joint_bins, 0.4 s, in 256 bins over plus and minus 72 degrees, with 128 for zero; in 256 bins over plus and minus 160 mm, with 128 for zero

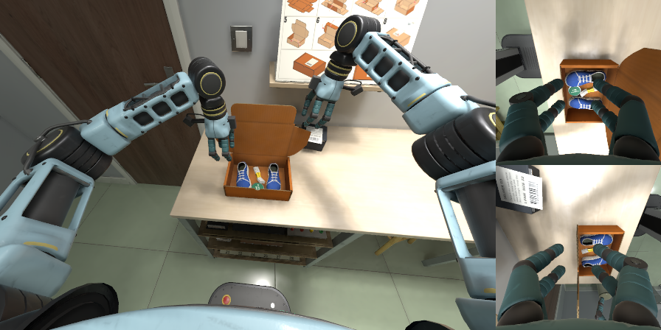R joints 96 20 -76 48 92 -101 -151, 611 -157 261, 0 17 -99, -100 0 0, 40, tips 19 -28 132, 19 28 131, -19 28 131, -19 -29 131. L joints 82 33 -69 94 85 -103 -121, 496 113 204, 1 -7 -100, 100 0 1, 41, tips 18 29 131, 19 -29 131, -19 -28 131, -19 28 131. Torso joints 678. Base. Camera 132 7 574, 64 6 -76, 9 -100 0

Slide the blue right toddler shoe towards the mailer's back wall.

128 128 128 128 128 128 128 92 128 128 128 128 128 128 128 128 128 128 128 128 117 120 116 137 114 136 145 93 128 128 128 128 128 128 128 128 128 128 128 128 128 128 128 128
